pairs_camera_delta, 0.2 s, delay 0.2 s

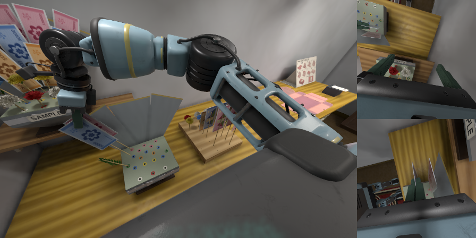R -307 14 366, -33 80 49, -43 -59 68, 0. L -535 -73 203, 0 75 66, -90 28 -33, 110. Base. Head -26 41. Camera 650, 0 -75 -66

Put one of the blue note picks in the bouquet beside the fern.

R: position x=+5 y=+7 z=+9 rotation rx=+0.1 ry=+0.2 rz=+0.2 grip=-1 | L: position x=+0 y=+0 z=+0 | base forward=+0 left=+0 turn_left=+0.0 | head pan=+0.1 tilt=+0.0
